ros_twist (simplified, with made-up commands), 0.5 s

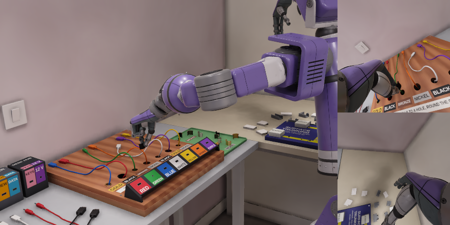R 561 -369 437, -44 18 -88, 83 -29 -48, 96, tips 15 -12 123, 21 106 124, 4 106 125, -13 107 122. L 391 503 141, 8 6 -99, -85 -52 -10, 0, tips 16 -39 125, 16 -52 126, 7 -44 67, -10 -42 59. Base. Camera -763 1141 645, 80 -52 -29, -55 -83 -5

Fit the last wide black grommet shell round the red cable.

right_twist: {linear: {x: 0.000, y: 0.000, z: 0.000}, angular: {x: 0.00, y: 0.00, z: 0.00}}
right_gripper: {position: 0.096}
right_thumb: {thumb_x: 0.000, thumb_y: 0.000, thumb_z: 0.000}
right_index: {index_x: 0.000, index_y: 0.000, index_z: 0.000}
right_middle: {middle_x: 0.000, middle_y: 0.000, middle_z: 0.000}
right_ring: {ring_x: 0.000, ring_y: 0.000, ring_z: 0.000}
left_twist: {linear: {x: -0.072, y: 0.184, z: 0.001}, angular: {x: 0.03, y: -0.07, z: -0.52}}
left_gripper: {position: 0.000}
left_thumb: {thumb_x: 0.000, thumb_y: 0.000, thumb_z: 0.000}
left_index: {index_x: 0.000, index_y: 0.000, index_z: 0.000}
left_middle: {middle_x: 0.000, middle_y: 0.000, middle_z: 0.000}
left_ring: {ring_x: 0.000, ring_y: 0.000, ring_z: 0.000}
cmd_vel: {linear: {x: 0.000, y: 0.000}, angular: {z: 0.000}}
